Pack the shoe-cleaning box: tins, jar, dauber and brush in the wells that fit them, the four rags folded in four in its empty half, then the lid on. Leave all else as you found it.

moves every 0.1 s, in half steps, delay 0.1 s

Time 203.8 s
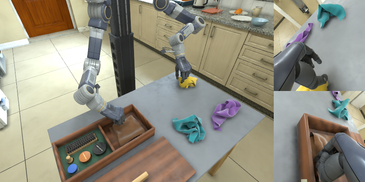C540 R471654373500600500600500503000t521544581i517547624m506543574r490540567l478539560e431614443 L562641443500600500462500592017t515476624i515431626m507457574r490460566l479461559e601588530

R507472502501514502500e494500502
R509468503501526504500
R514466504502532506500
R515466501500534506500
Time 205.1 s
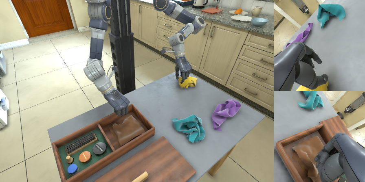C540 R477637374492600504588509454000t521544581i517547624m506543574r490540567l478539560e434617446 L562641442500600500462500592017t515476624i515431626m507457574r490460566l479461559e601588530

R494506496498486501500
R490512489499474503500
R487514487501470504500
R487516487501468502500
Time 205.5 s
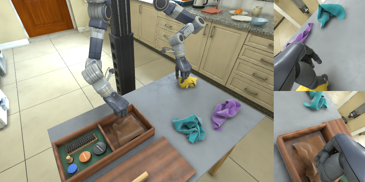C540 R476639372490599503593510465000t521544581i517547624m506543574r490540567l478539560e433615444 L562641443500600500462500592017t515476624i515431626m507457574r490460566l479461559e601588530

R487514487501468502500
R488514489501468502500
R490514489501468502500
R490514489499470503500
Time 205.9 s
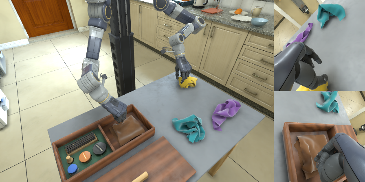C540 R473643368488599501599512493000t521544581i517547624m506543574r490540567l478539560e431610436 L562641443500600500462500592017t515476624i515431626m507457574r490460566l479461559e601588530

R488514489499470503500
R489514491501470502500
R492514494501482502500
R493516498
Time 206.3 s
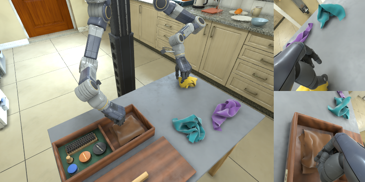C540 R471647366486599499598514512000t521544581i517547624m506543574r490540567l478539560e430607431 L562641442500600500462500592017t515476624i515431626m507457574r490460566l479461559e601588530

R494516500
R494516502
R494516502
R494514502
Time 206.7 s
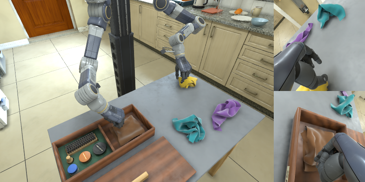C540 R470650365486599499598514512000t521544581i517547624m506543574r490540567l478539560e430607431 L562641443500600500462500592017t515476624i515431626m507457574r490460566l479461559e601588530

R494512500
R494510500
R494508502
R494506502
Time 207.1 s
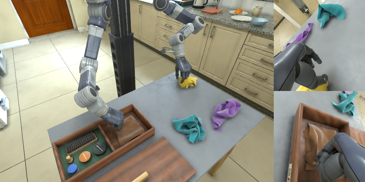C540 R468654365486599499598514512000t521544581i517547624m506543574r490540567l478539560e430608432 L562641442500600500462500592017t515476624i515431626m507457574r490460566l479461559e601588530

R492506503
R492506503
R494506500
R494506500
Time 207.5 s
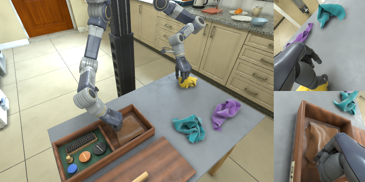C540 R467655365486599498598514512000t521544581i517547624m506543574r490540567l478539560e430608432 L562641442500600500462500592017t515476624i515431626m507457574r490460566l479461559e601588530

R492504501
R492502501
R492500501
R490500501
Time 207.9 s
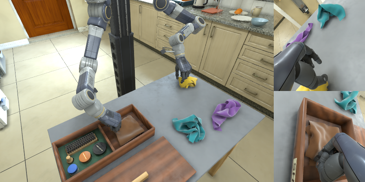C540 R465656365486599498598514512000t521544581i517547624m506543574r490540567l478539560e430608432 L562641442500600500462500592017t515476624i515431626m507457574r490460566l479461559e601588530

R490500501
R492498501
R492496501
R494494500
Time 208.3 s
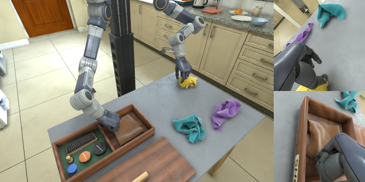C540 R463656365486599498598514512000t521544581i517547624m506543574r490540567l478539560e429607432 L562641442500600500462500592017t515476624i515431626m507457574r490460566l479461559e601588530

R496490499
R496484501
R499480504
R504478505500502500500e493496498
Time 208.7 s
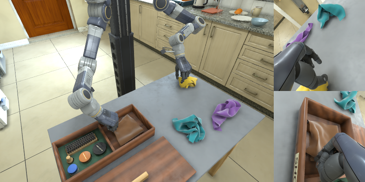C540 R462654364486599498598514512000t521544581i517547624m506543574r490540567l478539560e429607432 L562641442500600500462500592017t515476624i515431626m507457574r490460566l479461559e601588530

R509476508499512498500
R514474510499524498500
R516476511499530498500
R517476513499530498500
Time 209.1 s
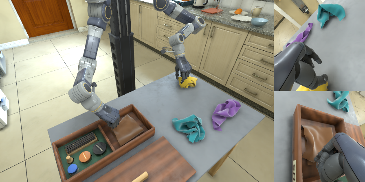C540 R465649366487599500599513500000t521544581i517547624m506543574r490540567l478539560e428608434 L562641442500600500462500592017t515476624i515431626m507457574r490460566l479461559e601588530

R517476513499530498500
R519476513499530498500
R520476514499530498500
R520476514499530498500
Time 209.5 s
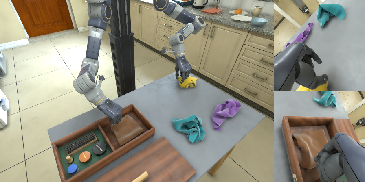C540 R469643369489599502596511474000t521544581i517547624m506543574r490540567l478539560e430613441 L562641442500600500462500592017t515476624i515431626m507457574r490460566l479461559e601588530

R519476513499530498500
R517476513499528496500
R517476513499528496500
R517478513501528497500
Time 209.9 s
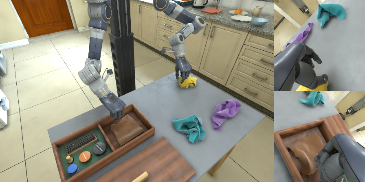C540 R473638371492600504589509455000t521544581i517547624m506543574r490540567l478539560e432615444 L562641443500600500462500592017t515476624i515431626m507457574r490460566l479461559e601588530

R511486509502518499500
hold
hold
hold
Rt500501502i500504501
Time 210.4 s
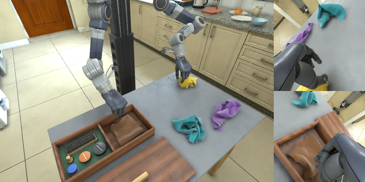C540 R475636372493600505584509446000t521544581i517547624m506543574r490540567l478539560e433617446 L562641442500600500462500592017t515476624i515431626m507457574r490460566l479461559e601588530

Rt499498518i498516504
Rt497481538i497537504
Rt495458539i498547500
Rt496449522i500541496l501500500
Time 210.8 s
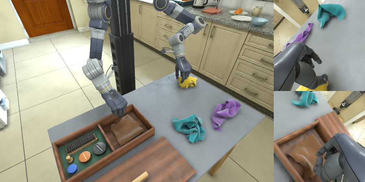C540 R475636372493600505584509446022t518525619i515581629m506543574r490540567l478539560e433617446 L562641443500600500462500592017t515476624i515431626m507457574r490460566l479461559e601588530

Rt498467506
Rt499484498
Rt500493498i500505498
hold
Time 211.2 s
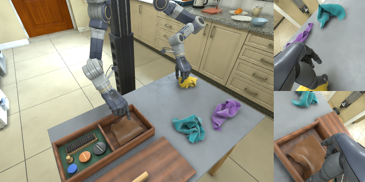C540 R475636372493600505584509446067t515491624i515603625m506543574r490540567l479539560e433617446 L562641443500600500462500592017t515476624i515431626m507457574r490460566l479461559e601588530

Rt499500500i500499500 Lt500499500i500501500
R509496514497498499500t499514501i499492500 L508496510500506500500
R524492534497496497500t500517501i500490500 L519492525500516500500
R533488548496494495500t500513500i500491499 L527488535500520500500
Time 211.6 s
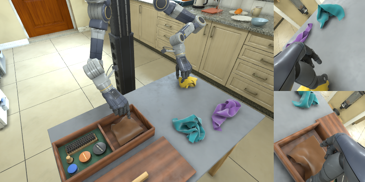C540 R478635375494600504585507447053t515500624i515593626m506543574r490540567l479539560e434618449 L564640445500600500467500594016t515475624i516431626m507457574r490460566l479461559e603585534

R536486551496494495500t500512500i500490500 L528488539500522500500
R536488549499494496500t500514500i500488500 L527488537500522500500
R535488547499494496500t500514500i500488500 L529488535500522500500e517440549
R535490547498494494500i500489500 L529488535500522500500e515432544
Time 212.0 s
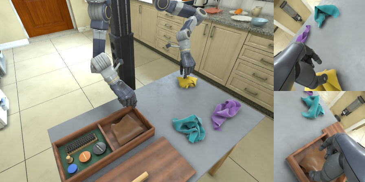C540 R486633386497600501587503451029t515517624i515579625m506543574r490540567l479539560e437621455 L571638453500600500484500599016t515475624i516432626m507457574r490460566l479461559e606574546

R534490550498494494500t500502500i500497500r500500499l500500499 L529490535500522500500e512430540
R531492553499494496500t501507499i501492499m500500498r500500497l500501498 L528494539501526502500e510418535
R527494556499494498500t500498500i500498500m500501500r500500499l501500500 L531498540501528502500e510402522
R524496557500494500500t500505499i500492499m500501500l501500500 L533502542500530500500
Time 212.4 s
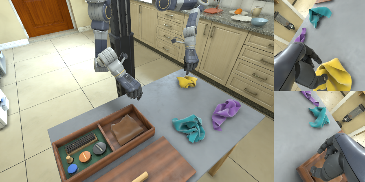C540 R493631398500600500589500455020t515522624i516571625m506543573r490540565l479539559e440623463 L577637461500600500503500600016t515475624i516432626m507457574r490460566l479461559e609555553

R524500559500492500500t500499500i499500500m500500501r500500501l500500501 L529504543501532502500
R519500551500492500500i500502500m500500501r500500501 L526502533500524500500e500382449
R512500536t500498501 L522500520499516498500e496442476
R510500528502498499500i500502500 L511502515500514500500e496494508
